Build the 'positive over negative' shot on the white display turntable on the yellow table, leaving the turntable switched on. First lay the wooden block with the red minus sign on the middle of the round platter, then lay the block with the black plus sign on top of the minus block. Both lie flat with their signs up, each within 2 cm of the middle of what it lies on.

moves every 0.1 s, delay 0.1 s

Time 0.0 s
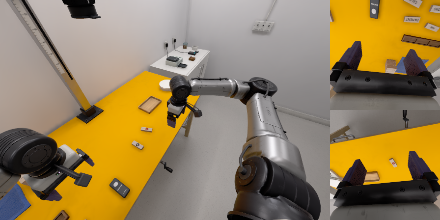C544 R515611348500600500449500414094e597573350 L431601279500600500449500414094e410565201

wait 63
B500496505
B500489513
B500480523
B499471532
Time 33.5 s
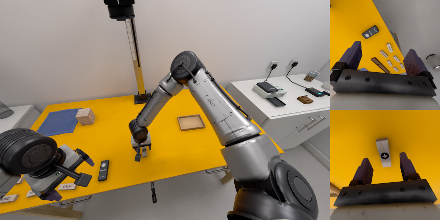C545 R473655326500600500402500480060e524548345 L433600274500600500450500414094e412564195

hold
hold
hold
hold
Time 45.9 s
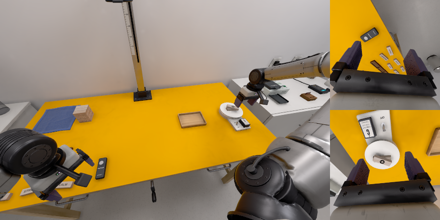C545 R614619377500600500402500481080e620527310 L429604277500600500449500414094e408568199

done
